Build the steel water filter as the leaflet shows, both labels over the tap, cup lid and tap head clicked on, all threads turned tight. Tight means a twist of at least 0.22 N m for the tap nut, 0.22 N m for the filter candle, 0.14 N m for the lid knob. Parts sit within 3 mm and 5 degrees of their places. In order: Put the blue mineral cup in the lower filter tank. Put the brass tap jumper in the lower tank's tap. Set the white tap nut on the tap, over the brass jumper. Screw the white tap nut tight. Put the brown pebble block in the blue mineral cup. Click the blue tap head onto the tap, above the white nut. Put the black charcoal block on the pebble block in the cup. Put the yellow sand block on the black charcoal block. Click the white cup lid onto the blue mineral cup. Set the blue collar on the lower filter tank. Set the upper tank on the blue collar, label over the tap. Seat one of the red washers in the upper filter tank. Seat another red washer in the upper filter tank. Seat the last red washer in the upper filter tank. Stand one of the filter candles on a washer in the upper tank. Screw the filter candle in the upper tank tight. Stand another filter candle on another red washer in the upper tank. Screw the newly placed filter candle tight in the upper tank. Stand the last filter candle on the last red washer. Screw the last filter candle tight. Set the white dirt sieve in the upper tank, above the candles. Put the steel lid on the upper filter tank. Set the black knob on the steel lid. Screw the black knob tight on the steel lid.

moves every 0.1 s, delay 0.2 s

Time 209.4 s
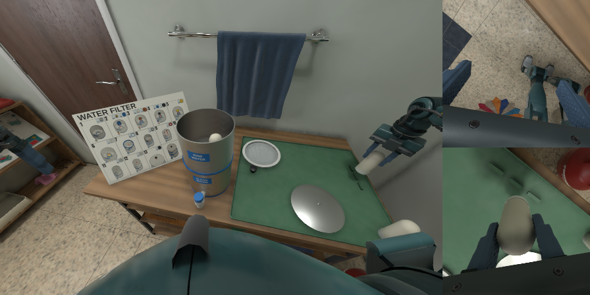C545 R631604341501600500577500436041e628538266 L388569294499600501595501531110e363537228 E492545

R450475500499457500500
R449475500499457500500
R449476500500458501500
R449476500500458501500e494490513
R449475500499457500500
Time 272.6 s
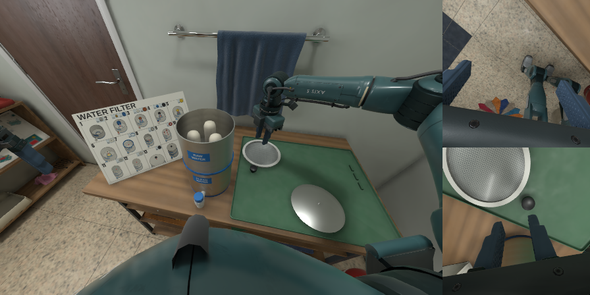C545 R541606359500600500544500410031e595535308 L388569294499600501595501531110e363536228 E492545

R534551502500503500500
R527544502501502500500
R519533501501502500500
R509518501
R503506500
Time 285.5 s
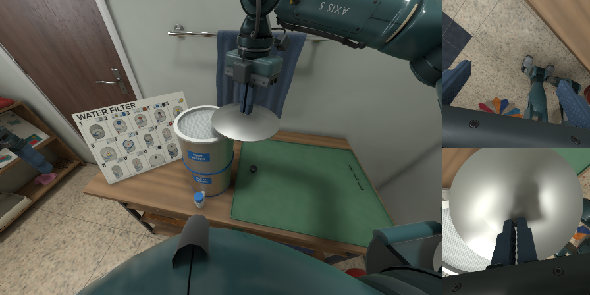C545 R504554337501600499574499432005e577512311 L388568294499600501595501531110e363537228 E492545

R453506513
R467507510
R484505506
hold
hold
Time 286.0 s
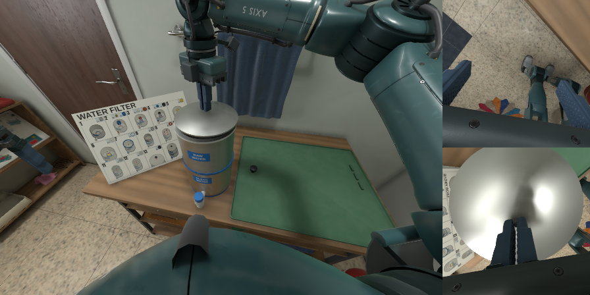C545 R486557342500600499574499432005e555512315 L388569294499600501595501531110e363537228 E492545

R501500500
hold
R500502500
R500504500
R500505500
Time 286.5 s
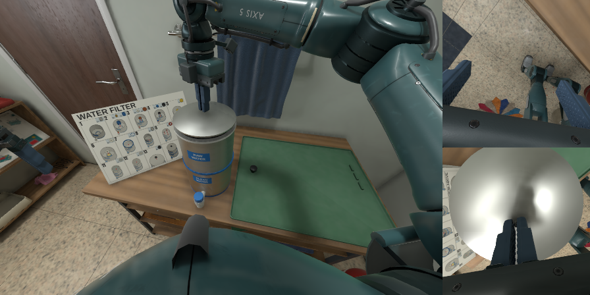C545 R486557342500600500574500432005e555513315 L388569294499600501595501531110e363537228 E492545

R500506500
R501506500
R501505500
R500502500
hold
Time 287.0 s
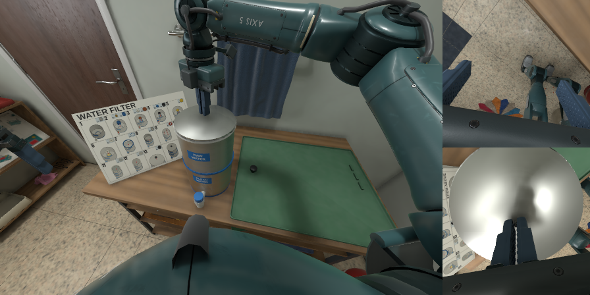C545 R486560342500600500574500432005e556514316 L388569294499600501595501531110e363537228 E492545

hold
hold
R498500499
hold
R499501500500500500515
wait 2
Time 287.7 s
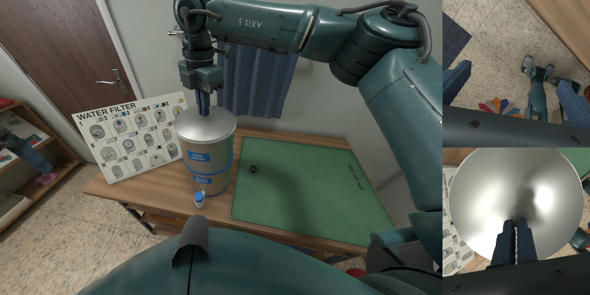C545 R485560342500600500574500432010e555514316 L388569294499600501595501531110e363537228 E492545

hold
R501498500
R502491500
R505483502500502500500
R518485507500508500500
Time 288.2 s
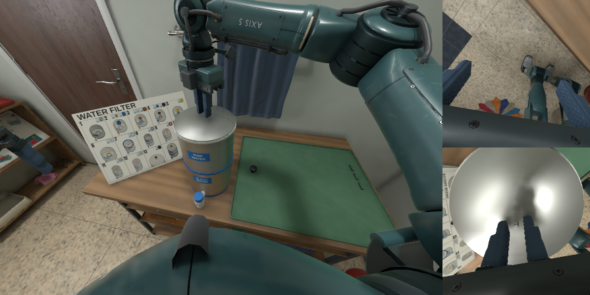C545 R486559342500600500574500432020e556514315 L388569294499600501595501531110e363537228 E492545

R534493513500514500530
R549504519500520500500
R556514522500522500500e543505495
R553528519500516500500
R545539513500508500500
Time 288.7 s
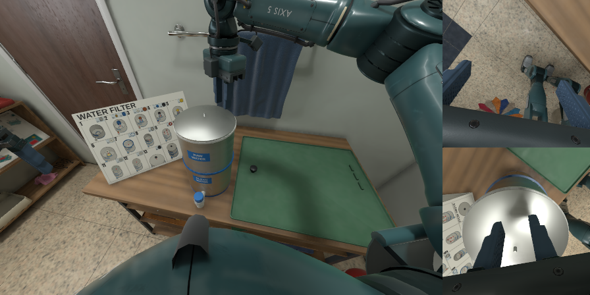C545 R508559351500600500550500413046e570514314 L388569294499600501595501531110e363537228 E492545

R536551507500499499500
R530558503500492499500
R524562500500489500500
R520563499500488500500
R517563498501488500500
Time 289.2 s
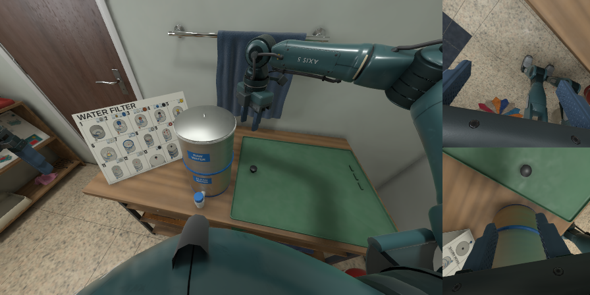C545 R525589354500600500557500418050e586527312 L388569294499600501595501531110e363537228 E492545

R516564498501489499500e510525497
R515565497500489499500e506526499
R514562498500490500500e504526498
R511550498500493500500e501522499
R507537498500495500500e500516499
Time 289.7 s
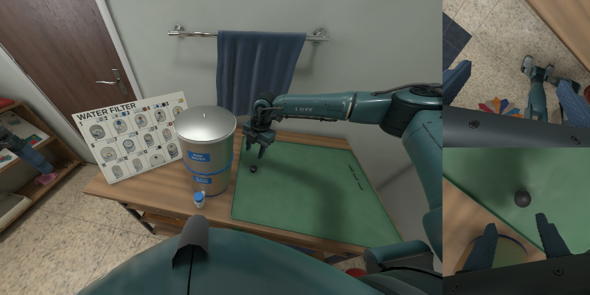C545 R532619352500600500571500429050e591541311 L388569294499600501595501531110e363537228 E492545

R502519499
R501506500
hold
hold
R499503498
R499508496
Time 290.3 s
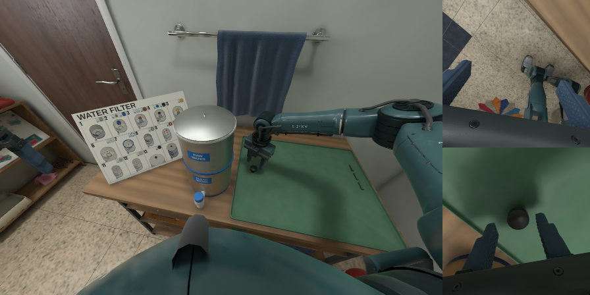C545 R534629352500600500574500433050e590546311 L388568294499600501595501531110e363537228 E492545

R499514497
R499516499
R500516500
R501512500501500500460
R500507500501500500460
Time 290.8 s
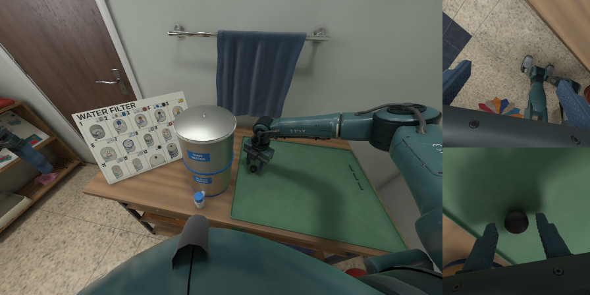C545 R533635351500600500574500433050e589549311 L388568294499600501595501531110e363537228 E492545

R500503500500500500460
R500500500500500500460
hold
hold
hold
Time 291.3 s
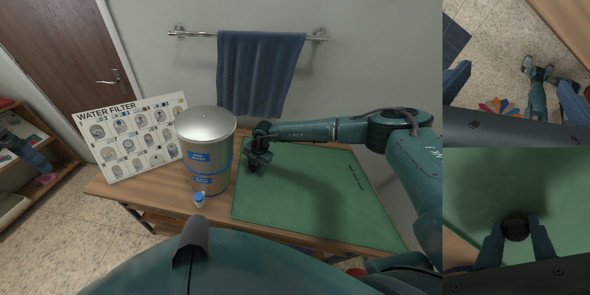C545 R533637351500600500574500433031e589550311 L388568294499600501595501531110e363537228 E492545

hold
R500488500500499500500
R499474500500496500500
R497458500500487500500
R495447499499477500500
R493441498499470499500
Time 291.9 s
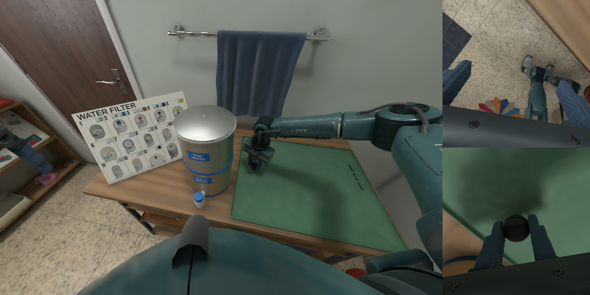C545 R533624351500600501582501443031e591545310 L388568294499600501595501531110e363537228 E492545

R493440498500465499500e503472498
R492441498500463500500e501472498
R491441498499462500500e499474498
R489441497499461499500e494476500
R487442497500461500500e491477501
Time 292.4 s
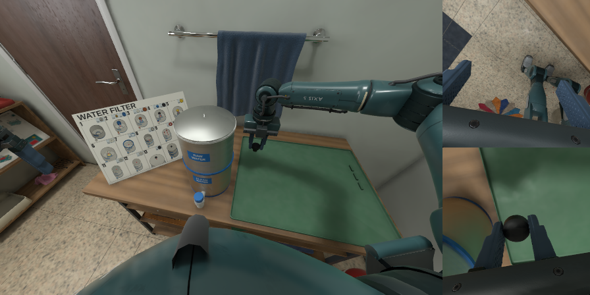C545 R529592350500600500600500506031e593531309 L388569294499600501595501531110e363537228 E492545

R484442497500461500500
R481443496500461500500
R475447495500461500500
R469452495500461500500
R459461493500461499500
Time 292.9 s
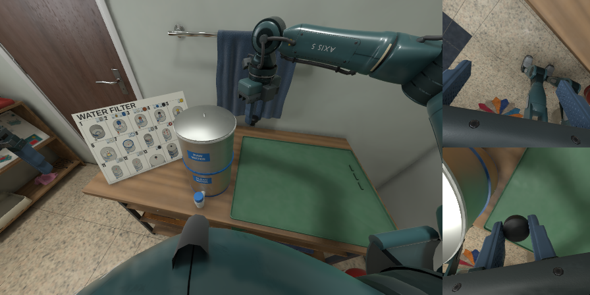C545 R518562348499600500571500571031e585519310 L388568294499600501595501531110e363537228 E492545

R450471492500461500500
R444479491500461500500
R446486492500464500500
R456493493501471500500
R470499495501480501500
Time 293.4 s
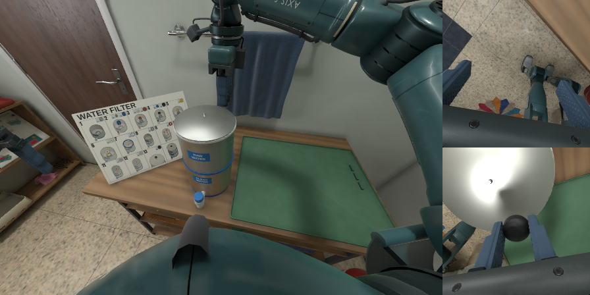C545 R494550344500600499515501599031e561512315 L388568294499600501595501531110e363537228 E492545

R485502498500489501500
R495501500
hold
R500500500
hold
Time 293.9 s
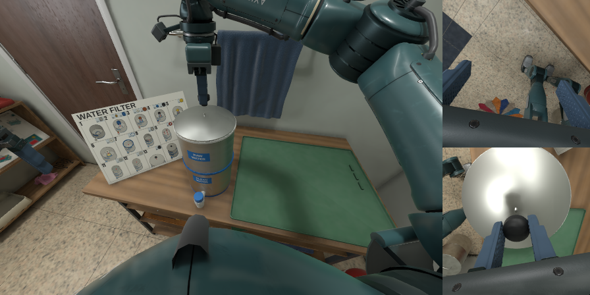C545 R486549342499600500495500600031e554513315 L388568294499600501595501531110e363537228 E492545

R499502500
R499505500
R499506500
R500505500
R500505500
R500506500
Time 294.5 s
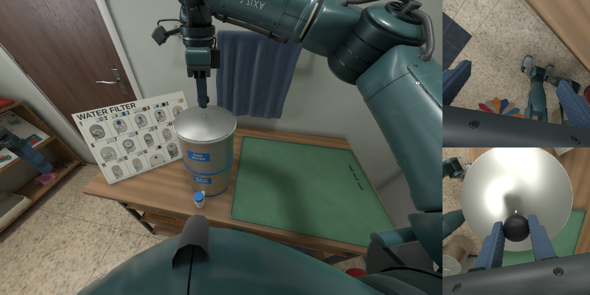C545 R486551342499600500495500600031e554514315 L388568294499600501595501531110e363537228 E492545

R500506500
R500505500
R500505500
R500505500
R500506500
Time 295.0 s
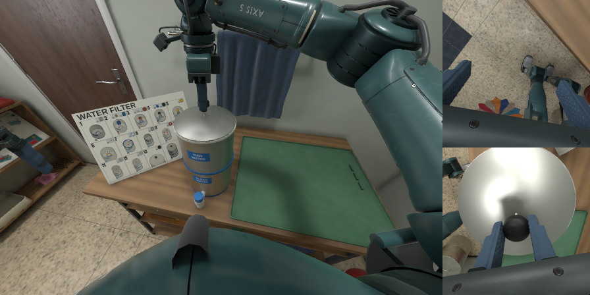C545 R485555342499600500495500600031e555515316 L388568294499600501595501531110e363537228 E492545

R500506500
R500505500
R500504500
R500503500
hold
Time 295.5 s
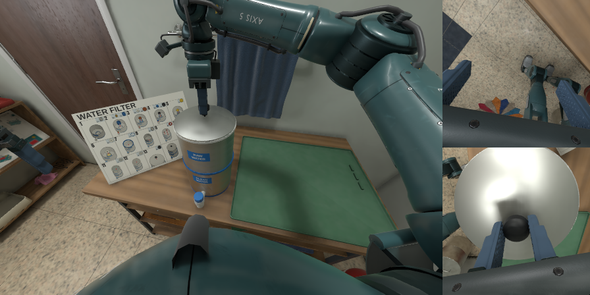C545 R485557342499600499495501600031e555516316 L388568294499600501595501531110e363537228 E492545

R500500500
hold
hold
R500499500501500500500
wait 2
R500500501501522500500
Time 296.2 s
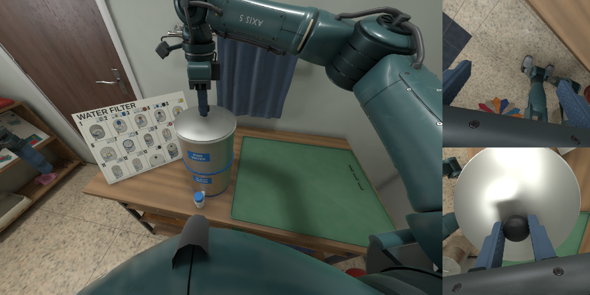C545 R486557342500600499496501600031e555516316 L388568294499600501595501531110e363537228 E492545

R500501501501544500500
R500501501501554500500
R500501501501554500500
R500501501501554501500
R500501501501554500500
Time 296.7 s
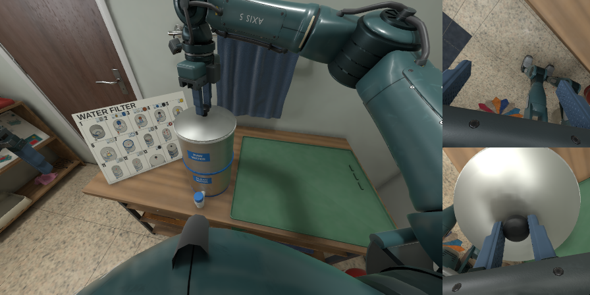C545 R486558342500600500562500579031e555515316 L388568294499600501595501531110e363537228 E492545

R500501500500554500500
R500501500500554501500e499490497
R500501500500555501500
R500500500500554501500
R500500500500555501500
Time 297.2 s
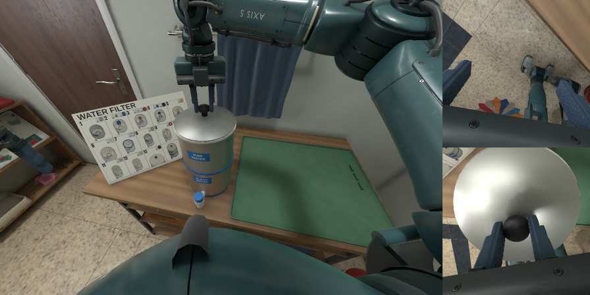C545 R486558343500600501600500491031e556510314 L388568294499600501595501531110e363537228 E492545

R500500500500554501500
R500500500500554502500
R500500500500552502510
R500501500500533501500
hold
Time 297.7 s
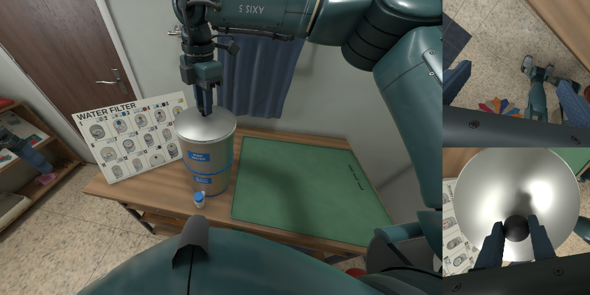C545 R486558343501600501547500412031e555506313 L388568294499600501595501531110e363537228 E492545

hold
R500500500
R500499500500500501500
R500499500500496501500
R500500500500476500500
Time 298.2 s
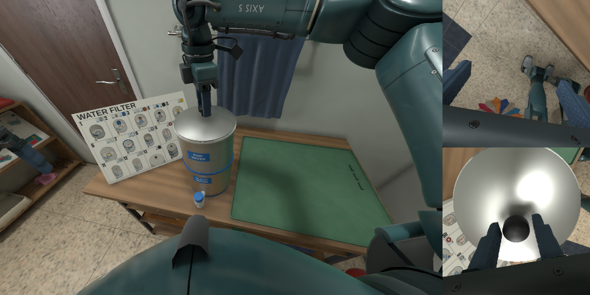C545 R486558342501600501537500407041e555506312 L388568294499600501595501531110e363537228 E492545

R500500500500455500500
R499500500500444500500
R500500500500442499500
R500500500500441499500
R500500500500441500500
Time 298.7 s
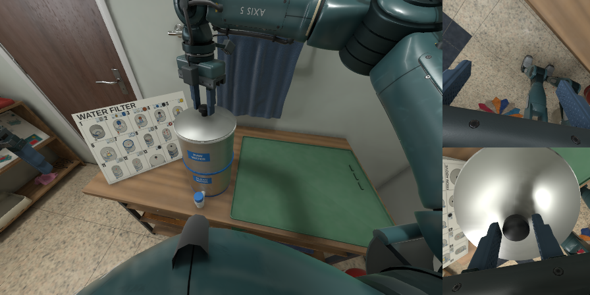C545 R486558342500600500591500459041e555510314 L388568294499600501595501531110e363537228 E492545

R500500500501442500500e501505502
R500501500501442499500
R500500500501442499500
R500500500500441499500
R500500500500441500500
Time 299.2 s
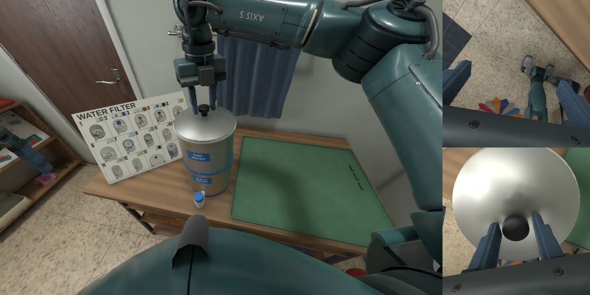C545 R486558342500600501580499561041e555514315 L388568294499600501595501531110e363537228 E492545

R500500500500442500500
R500501500500442499500
R500501500500441499500
R500500500500442500500
R500500500500442500500
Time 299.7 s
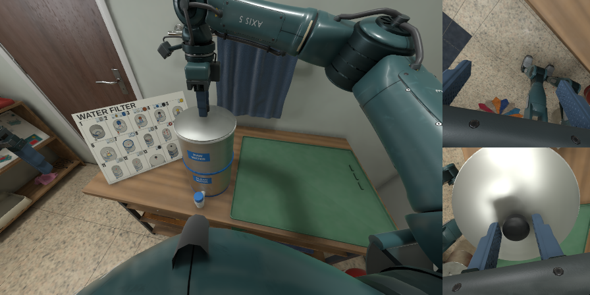C545 R486558342500600500484500599041e555517317 L388568294499600501595501531110e363537228 E492545

R500500500500442500500
R500500500501442500500
R500500500501441499500
R500500500500442499500e499501500
R500500500500441499500e500493498
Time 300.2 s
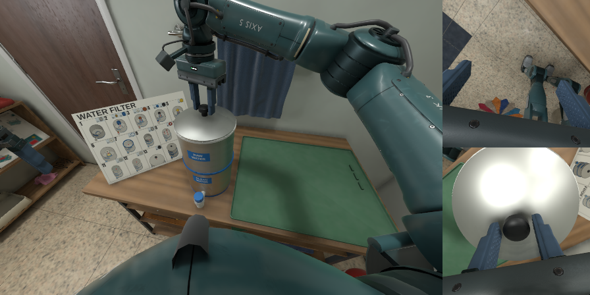C545 R486558342500600501406500534041e555521318 L388568294499600501595501531110e363537228 E492545

R500500500500446500460
R500500500500465500500
R500500500
hold
R500500500500504500500
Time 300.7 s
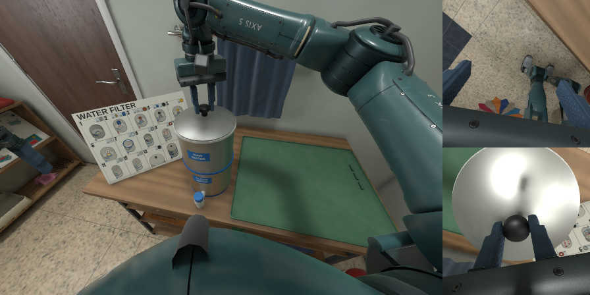C545 R486558342500600500408500461031e555519317 L388568294499600501595501531110e363537228 E492545

R500501500500523500500
R500501500500543500500e502494498
R500502500500554500500
R500502500500556501500
R500502500500555501500
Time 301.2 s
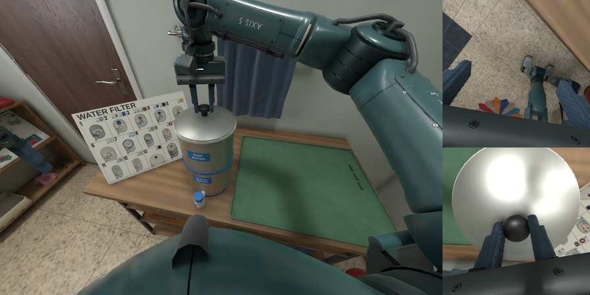C545 R486558342500600500401500513031e555518317 L388568294499600501595501531110e363537228 E492545

R500502500500556501500
R500502500500556501500
R500502500500555501500e501493498
R500502500500555501500
R500502500500557501500
